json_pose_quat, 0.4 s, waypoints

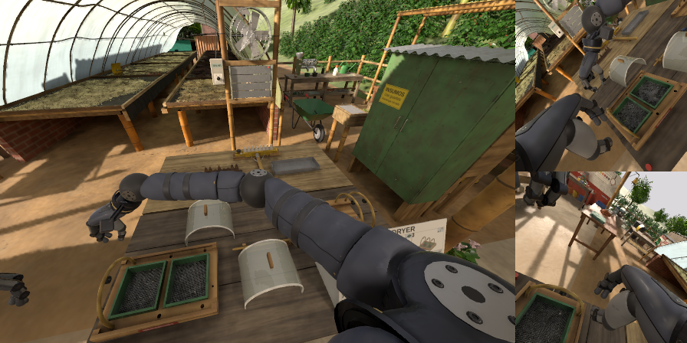R 586 206 295, 0 16 -99, 43 89 15, 22, tips 15 28 124, 23 65 126, 6 65 125, -10 40 66, -21 39 59. L 422 327 378, 0 0 -100, -82 58 0, 29, tips 15 -25 124, 24 -69 125, 6 -69 125, -10 -40 66, -22 -39 60. Base. Head -28 38. Camera 128 -44 775, 69 -37 -62, -48 -88 0
{"right": {"position": [0.586, 0.206, 0.295], "rotation": [0.017, -0.218, -0.972, -0.081], "gripper": 0.022, "thumb": [0.015, 0.028, 0.124], "index": [0.023, 0.065, 0.126], "middle": [0.006, 0.065, 0.125], "ring": [-0.010, 0.040, 0.066], "little": [-0.021, 0.039, 0.059]}, "left": {"position": [0.422, 0.327, 0.378], "rotation": [0.001, 0.459, -0.888, 0.000], "gripper": 0.029, "thumb": [0.015, -0.025, 0.124], "index": [0.024, -0.069, 0.125], "middle": [0.006, -0.069, 0.125], "ring": [-0.010, -0.040, 0.066], "little": [-0.022, -0.039, 0.060]}, "base": [0.000, 0.000, 0.000], "head": [-0.497, 0.672]}

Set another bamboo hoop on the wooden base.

{"right": {"position": [0.583, 0.210, 0.296], "rotation": [0.016, -0.218, -0.973, -0.080], "ring": [-0.010, 0.040, 0.065]}, "left": {"position": [0.419, 0.331, 0.378], "rotation": [0.001, 0.459, -0.888, 0.001], "index": [0.024, -0.068, 0.125], "middle": [0.006, -0.068, 0.125], "little": [-0.021, -0.039, 0.060]}}
